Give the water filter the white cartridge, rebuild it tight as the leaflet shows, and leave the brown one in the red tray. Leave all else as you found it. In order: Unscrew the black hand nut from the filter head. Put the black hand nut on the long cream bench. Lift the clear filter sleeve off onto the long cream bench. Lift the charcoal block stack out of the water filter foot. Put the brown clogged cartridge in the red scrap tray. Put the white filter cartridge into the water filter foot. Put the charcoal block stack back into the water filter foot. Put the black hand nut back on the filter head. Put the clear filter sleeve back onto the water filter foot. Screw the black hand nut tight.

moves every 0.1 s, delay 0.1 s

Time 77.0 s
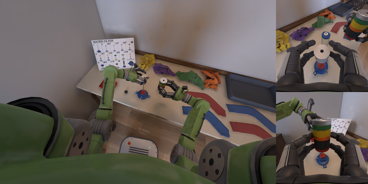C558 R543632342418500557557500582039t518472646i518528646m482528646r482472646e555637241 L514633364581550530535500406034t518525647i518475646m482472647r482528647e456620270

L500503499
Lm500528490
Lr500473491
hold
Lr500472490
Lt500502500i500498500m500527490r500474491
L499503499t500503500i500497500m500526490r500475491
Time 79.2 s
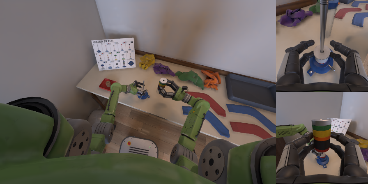C558 R543632342418500557557500582039t518472646i518528646m482528646r482472646e554637241 L514673364581550530535500406041t518529647i518472646m482472646r482528646e456630269

Lm500522493
hold
Lt500502500i500498500m500520493r500480495
Lt500507500i500493500m500514495r500487496
L499499499t500507500i500493500m500513496r500488497
Li500494500m500511496r500490497
Lm500510496r500491497
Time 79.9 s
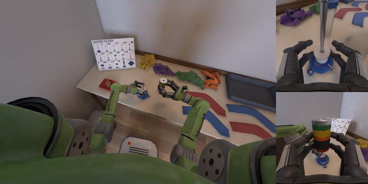C558 R543632342418500557557500582039t518472646i518528646m482528646r482472646e554637241 L514673364581550530535500406054t518535647i518465646m482472646r482528646e456630269

Lm500508497r500492498
Lm500507498r500494498
L498499498m500506499r500495499
Lm500504499r500497499
Lm500503499r500498499
Lm500502500r500499500
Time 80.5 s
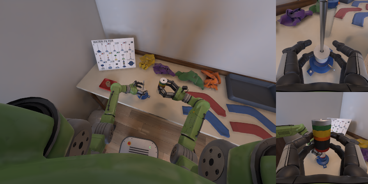C558 R543632342418500557557500582039t518472646i518528646m482528646r482472646e555637241 L514673364581550530535500406055t518536647i518464646m482471645r482529646e456630268

Lm500501500r500501500
Lm500499500r500502500
L494499497500501500500m500498500r500502500
L488498496500503500500m500497501r500504501
L478496495500507499500m500496501r500505501
R499499499 L469494495500511500500m500495501
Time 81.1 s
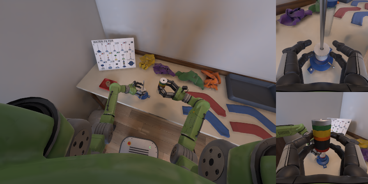C558 R543632343418500557557500582039t518472646i518528646m482528646r482472646e555637241 L510673363582550528532500405055t518536647i518464646m482469646r482532646e455630269

R496499502 L464495498499514502500
R491499505 L463497503497514504500
R482500511 L468500505494506510500
R474500517 L476502505491495516500
R467499520 L482505504489487521500
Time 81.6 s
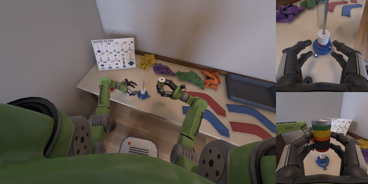C558 R538632346418500557557500582039t518472646i518528646m482528646r482472646e555637242 L493672363580559511517496401055t518536647i518464646m482465647r482535647e452625279

R464499522 L483505505487483524500
R463500523 L482506506487481526500
R463499524 L481507508487480526500
R469500520 L482508508487480526500
R477502515 L482507508487481526500
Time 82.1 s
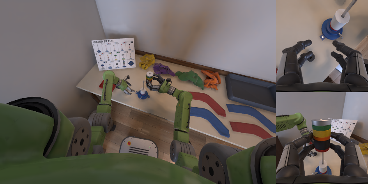C558 R519632359417500556556500583039t518472646i518528646m482528646r482472646e554637249 L482677367543589514551489415055t518536647i518464646m482465647r482535647e455620282

R487505508t500507498 L483507507488482525500
R495508502 L485506506489484523500
R499508499 L489504504491487517500
R500506499 L493502502494492511500
L496502500497496506500
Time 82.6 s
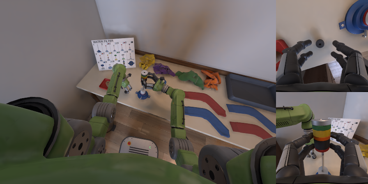C558 R514635362418500557557500582039t518472646i518528646m482528646r482472646e554637250 L473681370504600501576498435055t518536647i518464646m482465647r482535647e460615293

hold
hold
hold
hold
hold
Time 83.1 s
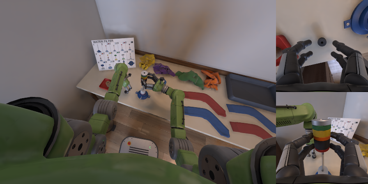C558 R514636362418500557557500582039t518472646i518528646m482528646r482472646e554637250 L473681370500600500577500436055t518536647i518464646m482465647r482535647e461614293

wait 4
R500500499
R500502499
R501503499
R501504499
R500505499
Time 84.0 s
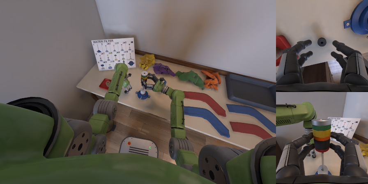C558 R514637362418500557557500582039t518472646i518528646m482528646r482472646e554638250 L473681370500600500577500436055t518536647i518464646m482465647r482535647e461614293

R500505499
R500505499
R500505499
R500505499
R500505499
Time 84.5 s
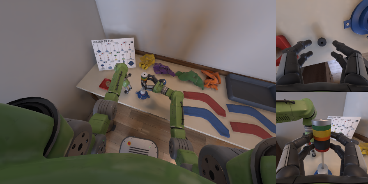C558 R514641362418500557557500582039t518472646i518528646m482528646r482472646e554638250 L473681370500600500577500436055t518536647i518464646m482465647r482535647e461614293

R500505499
R500505499
R500505499
R500505499
R500505499
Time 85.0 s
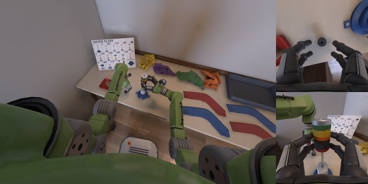C558 R514644362418500557557500582039t518472646i518528646m482528646r482472646e554639250 L473681370500600500577500436055t518536647i518464646m482465647r482535647e461614293

R500505499
R500505499
R500504499
R500504499
R500504499
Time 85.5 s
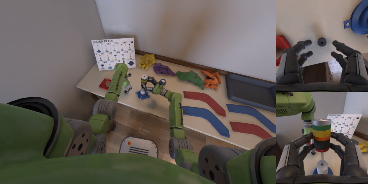C558 R514647362418500557557500582039t518472646i518528646m482528646r482472646e554639251 L473681370500600500577500436055t518536647i518464646m482465647r482535647e461614293

R500503499
hold
hold
hold
R499502498
R499505498
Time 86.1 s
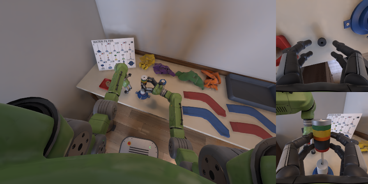C558 R514648362418500557557500582039t518472646i518528646m482528646r482472646e554639251 L473681370500600500577500436055t518536647i518464646m482465647r482535647e461614293

R500507499
R500508499
R500508499
R500508499
R500508499
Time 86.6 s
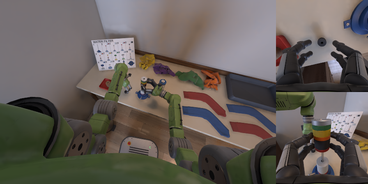C558 R514653362418500557557500582039t518472646i518528646m482528646r482472646e554640251 L473681370500600500577500436055t518536647i518464646m482465647r482535647e461614293

R500508499
R500509499
R500510499
R500515499
R500521499
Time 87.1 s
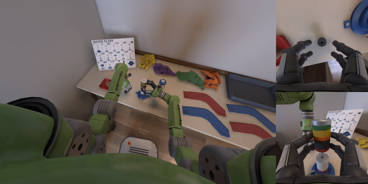C558 R514659362418500557557500582039t518472646i518528646m482528646r482472646e554640252 L473681370500600500577500436055t518536647i518464646m482465647r482535647e461614293

R500522499
R500519499
R500513499
R500508499
hold
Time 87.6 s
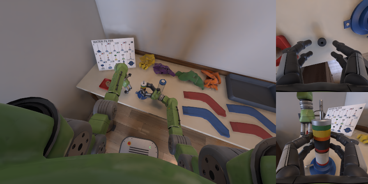C558 R514668362418500557557500582039t518472646i518528646m482528646r482472646e555641255 L473681370500600500577500436055t518536647i518464646m482465647r482535647e461614293

hold
hold
Rt500503500i500494499m500494499r500506499 L500504499t500494500i500505500m500505500r500494500
Rt500499500i500499500m500499500r500501500 L500508499t500489500i500511500m500511500r500489500
Ri500501500m500501500r500499500 L500511498t500488500i500512500m500512500r500488500
R501500498t500499500i500502500m500502500r500498500 L500512498t500497499i500504499m500504499r500496499
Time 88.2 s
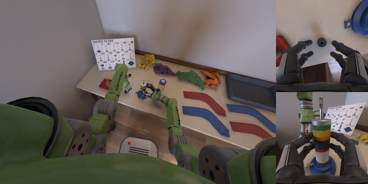C558 R514668362418500557557500582041t518471646i518529646m482528647r482471646e555641255 L473684370500600500577500436042t518528647i518470647m482470647r482529647e461615293

R505500495t500498500i500502500m500502500r500498500 L499512498t500494499i500509498m500509498r500490498
R511499491t500497500i500503500m500503500r500498500 L499510498t500498500i500503500m500502500r500498500
R519499486t500492500i500508500m500508500r500492500 L500509498t500496500i500505500m500505500r500495500
R527500481t500487500i500513500m500514500r500486500 L500508499t500500501i500499501m500499501r500502501
R534500480500502500500t500487500i500514500m500514500r500486500 L500507499i500499501
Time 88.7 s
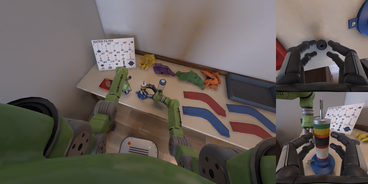C558 R520668358418501557557500582053t518465646i518534646m482534647r482466646e556642250 L473690369500600500577499436028t518522646i518478646m482478646r482521646e461617293

R539500484500503500500 L500507499
R544501491500506501500i500505500 L500506499r500501500
R548503498500509501500 L500505499
R550504503500512500500
R550503505501512500500
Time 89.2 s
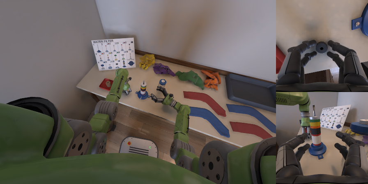C558 R543669353424500565565500576075t518454646i518546647m482546647r482455646e558642248 L472693369500600500577499436030t518523647i518477647m482477646r482523646e461618294

R547503505501512500500
R541503505500511500500
R531502504500508500500
R519500502500505499500
R508500500
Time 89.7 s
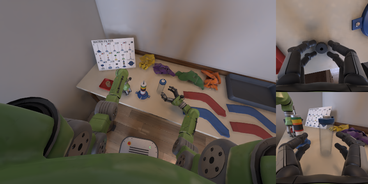C558 R564671356437500578578500563075t518454646i518546647m482546647r482455646e561642250 L472693369500600500577500436030t518523647i518477647m482477646r482523646e461618294

R502499500
hold
hold
hold
R496499503t500502500i500498500m500498500r500503500
R492499509t500506500i500492500m500492500r500508500
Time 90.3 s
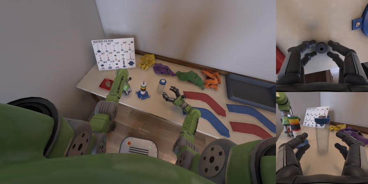C558 R565671357438500579579500562075t518455646i518546647m482546647r482455646e561642250 L472693369500600500577500436030t518523647i518477647m482477646r482523646e461618294

R486500517t500502500i500498500m500498500r500502500
R481500523t500505500i500493500m500493500r500507500
R481500523t500499500i500502500m500502500r500498500
R484499519
R488499513m500503500
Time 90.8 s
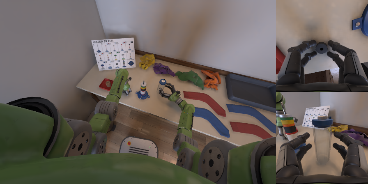C558 R557671368438500578578500562067t518458646i518541647m482542647r482459647e562641255 L472693369500600500577500436030t518523647i518477647m482477646r482523646e461618294

R492499507
R496499503
hold
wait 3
R500499500500500501500t500505500i500495500m500495500r500505500 Lt500494500i500506500m500505500r500495500
L500500499m500509500r500490500
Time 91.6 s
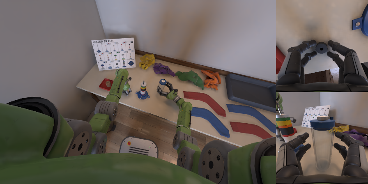C558 R555671370438500579579500562068t518458646i518542647m482542647r482458646e562641257 L472693369500600500577500436028t518522647i518477647m482477646r482523646e461618294

R500500500t500505500i500495500m500495500r500505500 Lt500494500m500504500r500495500
R500500500t500505500i500495500m500495500r500505500 Lt500495500i500506500m500505500r500495500
Rt500505500i500495500m500495500r500505500 Lt500497499i500504499m500502499r500498499
Rt500501500i500499500m500499500r500501500 Lt500494497i500509497m500509497r500491497
R500499499t500504499i500494499m500494499r500506499 L499499499t500490496i500514495m500514495r500486495
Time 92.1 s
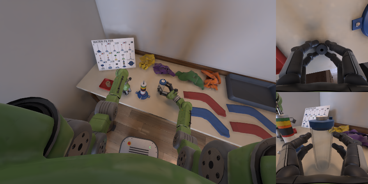C558 R555671370438500578578500562055t518465647i518536647m482536647r482465647e562641258 L472694369500600500577500436013t518514646i518485646m482485646r482515646e461618294

R500498499t500508499i500488498m500488498r500511498 Lt500490496i500514494m500515494r500485494
R500493499t500511498i500484497m500484497r500516497 Lm500513495r500487495
R500486499
R500476499 L500499499
R500466499 Li500510496
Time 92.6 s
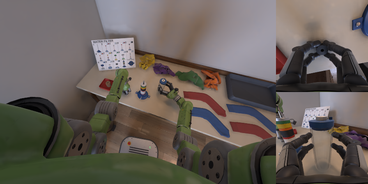C558 R555666370438500579579500562052t518466646i518534646m482534646r482466646e561640255 L472693369500600500577500436005t519510645i518489645m482489645r482512645e460618293

R499456499
R499449499
R499447499
R500447499
R499446499
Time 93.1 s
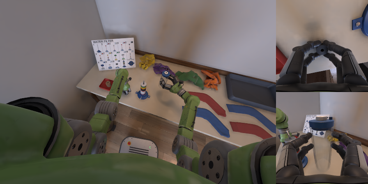C558 R555641370438500579579500562052t518466646i518534646m482534646r482466646e559638252 L472693369500600500577500436004t519510645i518490644m482489645r482511645e461618294

R496447499501498500500
R487451497501495500500
R477455495501492500500
R466463492500489500500
R458472491500488500500
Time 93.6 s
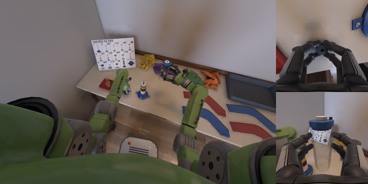C558 R546616369430500572572500570052t518466646i518534646m482534646r482466646e559634254 L472693369500600500577500436005t519510645i518489645m482489645r482511645e461618294

R453482490500488500500
R451488489501489500500
R451494489501492501500
R455499490500494501500
R466507491500495500500
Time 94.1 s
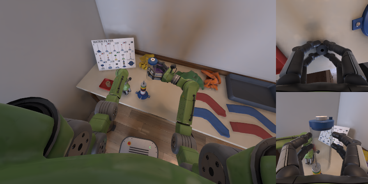C558 R520611364420500559559501580052t518466646i518534646m482534646r482466646e556634254 L472693369500600500577500436005t519510645i518489645m482489645r482511645e461618294

R478515494
R489524497
R497529498
R500524499
R500516499
